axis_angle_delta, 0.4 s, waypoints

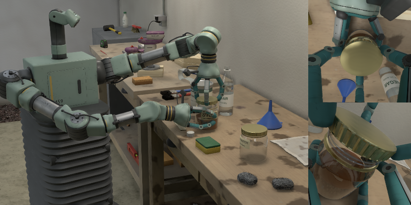R 513 439 52, 34 92 -18, 94 -34 0, 70, tips 0 -82 145, 12 19 151, -12 20 151. L 489 443 122, 0 0 -100, -94 -33 0, 79, tips 0 52 147, 39 -23 146, -39 -22 146. Camera 1903 -570 664, -84 46 -30, 48 87 -2

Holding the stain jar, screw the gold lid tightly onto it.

right position: 0.0 0.0 0.0; rotation: -0.76 0.32 -0.56 0.1; gripper: 5.5; thumb: 0.0 3.2 0.7; index: -1.0 -2.2 -0.7; middle: 1.0 -2.1 -0.7
left position: 0.1 0.1 -1.0; rotation: 0.12 -0.02 0.99 1.4; gripper: 6.4; thumb: 0.0 -0.9 -0.1; index: -1.4 0.7 -0.2; middle: 1.5 0.6 -0.3
